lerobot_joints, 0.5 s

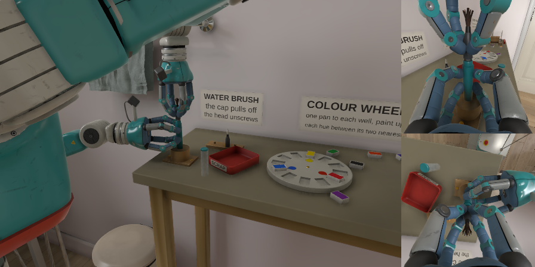R joints 108 47 -97 97 112 -75 4, 458 -134 994, -2 -1 -100, 47 88 -2, 7, tips 0 -11 123, 10 0 122, 0 9 123, -11 0 122. L joints 28 6 -44 98 -147 20 -54, 456 -131 936, 50 -87 -1, -61 -36 70, 20, tips 0 16 122, 17 0 122, 0 -17 122, -17 0 122. Torso joints 423. Base. Camera -84 -558 1187, 78 51 -35, 54 -84 -3
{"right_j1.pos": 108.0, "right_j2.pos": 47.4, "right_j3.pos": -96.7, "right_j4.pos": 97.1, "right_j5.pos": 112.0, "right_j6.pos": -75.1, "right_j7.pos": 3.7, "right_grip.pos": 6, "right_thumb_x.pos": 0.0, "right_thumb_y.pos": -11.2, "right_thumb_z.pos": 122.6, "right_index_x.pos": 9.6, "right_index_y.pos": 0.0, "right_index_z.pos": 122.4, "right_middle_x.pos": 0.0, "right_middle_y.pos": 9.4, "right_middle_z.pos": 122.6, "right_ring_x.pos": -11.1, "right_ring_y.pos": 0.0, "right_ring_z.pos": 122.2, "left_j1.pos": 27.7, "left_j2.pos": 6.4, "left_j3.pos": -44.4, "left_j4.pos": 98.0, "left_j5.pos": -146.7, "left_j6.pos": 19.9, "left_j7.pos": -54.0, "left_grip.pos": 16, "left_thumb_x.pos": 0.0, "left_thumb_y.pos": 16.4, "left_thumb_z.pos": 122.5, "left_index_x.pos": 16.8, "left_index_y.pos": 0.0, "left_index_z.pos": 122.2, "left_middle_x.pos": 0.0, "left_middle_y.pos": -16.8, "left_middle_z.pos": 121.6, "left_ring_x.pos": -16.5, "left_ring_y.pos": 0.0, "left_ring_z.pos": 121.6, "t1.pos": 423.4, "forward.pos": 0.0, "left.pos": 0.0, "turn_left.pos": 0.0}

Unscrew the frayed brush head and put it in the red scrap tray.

{"right_j1.pos": 103.9, "right_j2.pos": 47.7, "right_j3.pos": -90.3, "right_j4.pos": 97.4, "right_j5.pos": 108.0, "right_j6.pos": -79.6, "right_j7.pos": -56.0, "right_grip.pos": 0, "right_thumb_x.pos": 0.0, "right_thumb_y.pos": 5.1, "right_thumb_z.pos": 112.3, "right_index_x.pos": -13.2, "right_index_y.pos": -1.0, "right_index_z.pos": 106.6, "right_middle_x.pos": 0.0, "right_middle_y.pos": -13.4, "right_middle_z.pos": 106.7, "right_ring_x.pos": 12.0, "right_ring_y.pos": -1.0, "right_ring_z.pos": 107.2, "left_j1.pos": 27.7, "left_j2.pos": 6.5, "left_j3.pos": -44.4, "left_j4.pos": 98.0, "left_j5.pos": -146.6, "left_j6.pos": 20.0, "left_j7.pos": -54.0, "left_grip.pos": 4, "left_thumb_x.pos": 1.0, "left_thumb_y.pos": -2.8, "left_thumb_z.pos": 111.3, "left_index_x.pos": -9.2, "left_index_y.pos": 4.0, "left_index_z.pos": 106.1, "left_middle_x.pos": 6.0, "left_middle_y.pos": 5.2, "left_middle_z.pos": 109.1, "left_ring_x.pos": 4.4, "left_ring_y.pos": 5.0, "left_ring_z.pos": 108.7, "t1.pos": 422.5, "forward.pos": 0.0, "left.pos": 0.0, "turn_left.pos": 0.0}
